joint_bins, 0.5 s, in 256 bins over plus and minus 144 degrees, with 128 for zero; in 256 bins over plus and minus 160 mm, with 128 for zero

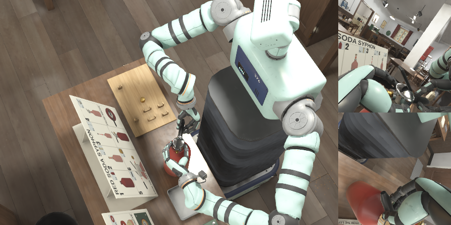R joints 59 28 -48 126 -148 110 79, 345 18 260, 60 19 -78, -72 55 -43, 10, tips 14 26 104, 20 48 106, 4 49 105. L joints 65 65 -87 104 0 43 126, 387 69 258, -59 -79 -17, -80 60 0, 36, tips 14 -15 104, 18 -63 105, 3 -64 105. Torso joints 294. Base. Camera 661 491 1677, -19 -35 -91, -90 44 2

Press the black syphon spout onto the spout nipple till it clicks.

128 128 128 128 128 128 128 85 127 114 130 128 141 130 128 138 129 128 128 128 128 128 128 128 168 128 143 129 128 115 129 128 117 129 128 128 128 128
